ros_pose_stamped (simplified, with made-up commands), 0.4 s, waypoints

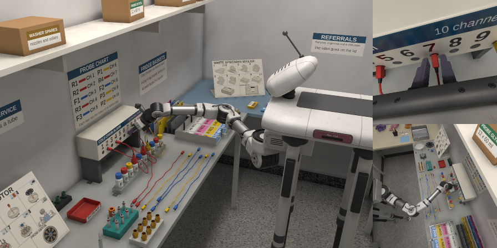R 984 -72 1030, 72 -1 -69, -1 -100 0, 22. Base. Camera 18 1495 1934, 34 -84 -43, -93 -38 0
pose: {position: {x: 0.9840, y: -0.0718, z: 1.0301}, orientation: {x: 0.919, y: -0.003, z: 0.393, w: 0.002}}
gripper: {position: 0.0219}
base: {forward: 0.0000, left: 0.0000, turn_left: 0.000}

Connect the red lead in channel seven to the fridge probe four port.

pose: {position: {x: 0.9382, y: -0.0551, z: 1.0789}, orientation: {x: 0.929, y: -0.070, z: 0.363, w: -0.016}}
base: {forward: 0.0002, left: 0.0000, turn_left: 0.000}
